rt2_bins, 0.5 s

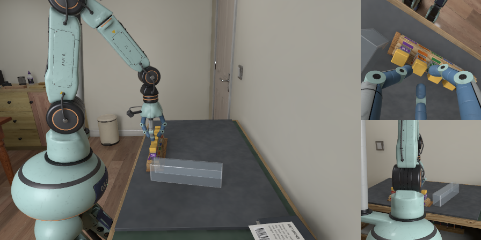R 264 100 132, 1 1 -100, 0 100 1, 32, tips 0 -24 147, 21 12 147, -20 12 147. Base. Camera 383 -762 529, -1 93 -36, 100 0 -2

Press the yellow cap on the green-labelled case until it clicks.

0 128 154 128 127 128 128 229 128 135 128 123 125 128 134 124 128 128 128 128
